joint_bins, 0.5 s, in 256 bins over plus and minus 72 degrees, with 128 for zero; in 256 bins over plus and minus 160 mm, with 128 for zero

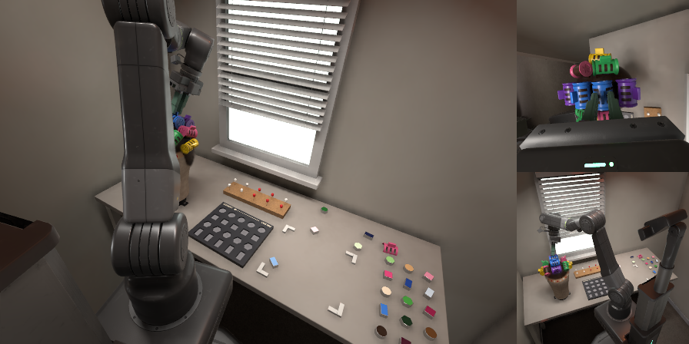R joints -21 32 62 25 95 -52, 521 214 359, -29 34 -90, 90 -23 -38, 17. Torso joints 433. Base. Camera -203 -259 672, 81 19 -56, 26 -96 6

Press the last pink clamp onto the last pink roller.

131 126 122 127 134 128 55 128 128 128 128
